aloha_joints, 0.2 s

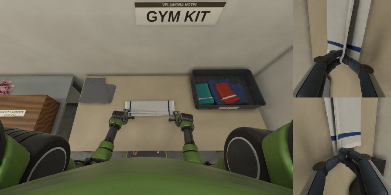R joints 8 -15 81 4 -62 -13, 424 -239 34, 70 7 -71, 71 0 70, 0, tips 0 1 142, 12 2 145, -12 -4 144. L joints -9 -12 80 3 -62 5, 441 165 37, 70 -7 -71, -71 0 -70, 0, tips 0 6 145, 12 -4 147, -12 -4 147. Torso joints 844. Base. Head 0 64. Camera 94 0 1028, 44 0 -90, 0 -100 0
[-0.158, -0.218, 1.393, 0.045, -1.088, 0.091, 0.00, 0.000, 0.006, 0.145, 0.012, -0.004, 0.147, -0.012, -0.004, 0.147, 0.140, -0.258, 1.418, 0.071, -1.088, -0.221, 0.00, 0.000, 0.001, 0.142, 0.012, 0.002, 0.145, -0.012, -0.004, 0.144, 0.844, 0.000, 0.000, 0.000, -0.001, 1.117]

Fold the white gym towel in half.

[-0.157, -0.217, 1.393, 0.045, -1.089, 0.090, 0.00, 0.000, -0.005, 0.137, 0.012, 0.004, 0.141, -0.012, 0.003, 0.141, 0.140, -0.258, 1.417, 0.070, -1.088, -0.221, 0.00, 0.000, 0.005, 0.137, 0.012, -0.002, 0.141, -0.012, -0.003, 0.141, 0.844, 0.000, 0.000, 0.000, -0.002, 1.117]
